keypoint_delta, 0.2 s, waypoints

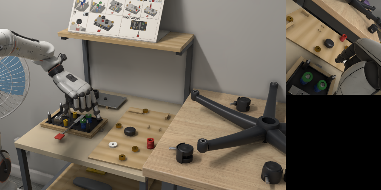R -248 698 1259, 4 100 0, 92 -4 -38, 97, tips 22 -16 175, 21 145 177, 9 61 106, -14 57 94, -30 55 85. Base. Camera 785, 0 44 90, 100 -1 0

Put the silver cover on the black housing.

R504498499504499496498499503t500502500i500499500m500500500r500500500l500500500 B500500500
